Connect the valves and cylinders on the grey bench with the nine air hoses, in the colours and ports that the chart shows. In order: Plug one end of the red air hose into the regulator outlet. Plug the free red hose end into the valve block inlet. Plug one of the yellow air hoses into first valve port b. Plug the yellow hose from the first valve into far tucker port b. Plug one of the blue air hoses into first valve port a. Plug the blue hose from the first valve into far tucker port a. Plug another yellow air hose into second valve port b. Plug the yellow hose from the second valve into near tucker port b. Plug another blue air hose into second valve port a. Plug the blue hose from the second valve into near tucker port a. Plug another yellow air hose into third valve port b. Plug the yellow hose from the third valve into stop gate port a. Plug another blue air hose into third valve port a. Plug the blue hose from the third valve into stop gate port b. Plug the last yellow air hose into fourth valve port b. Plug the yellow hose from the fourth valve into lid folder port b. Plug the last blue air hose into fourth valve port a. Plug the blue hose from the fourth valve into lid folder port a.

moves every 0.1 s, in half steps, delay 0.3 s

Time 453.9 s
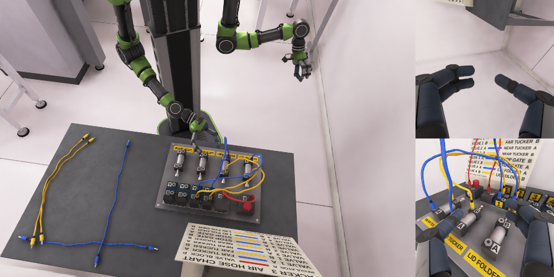C559 R507734378541520411410490457072t500454646i512544646m488544646e414683476 L621707458518547414502588548031t500524629i512476630m488476630e526686503

hold
hold
hold
hold
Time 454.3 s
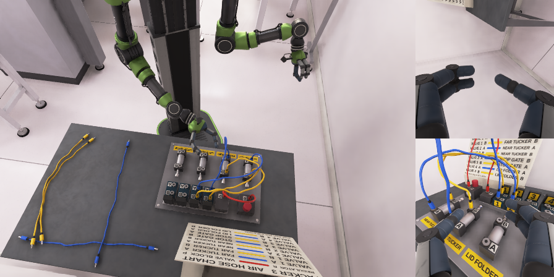C559 R506734378541520411410491457072t500454646i512544646m488544646e414683476 L620706458518547414502588548031t500524629i512476630m488476630e526686503

hold
R491500495t500505494i500495493m500495493
R486502491503502499500t500509489i500491488m500491488
R481504488t500512485i500489485m500488485
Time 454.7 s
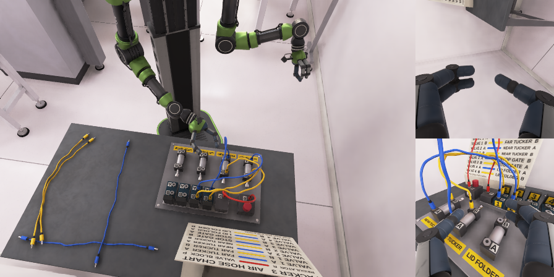C559 R506734378541520411410490457072t500454646i512544646m488544646e414683476 L620706458518547414502588548031t500524629i512476630m488476630e526686503

R478506485504504499500t500511489i500490490m500489490
R462510475507506498500t500511494i500490495m500489495
R443514461511510497500t500500499i500500499m500501500
R415520444516514495500t500509496i500493498m500494498
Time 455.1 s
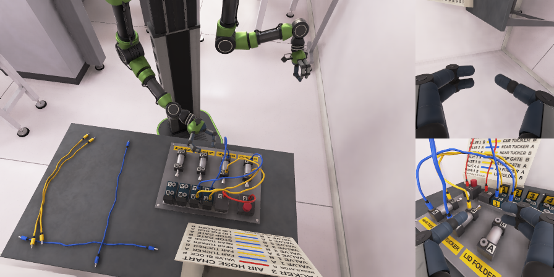C559 R504735376540521411410491457047t500467632i512531632m488531632e415683477 L620706458518547414502588548031t500524629i512476630m488476630e526686503

R392526431521518494500t500503498i500498499m500498499
R371528422525522495500t500510496i500493498m500492497
R361528423527522494500t500501501i500498500m500498500
R354530431529524494500t500503500i500497500m500498500
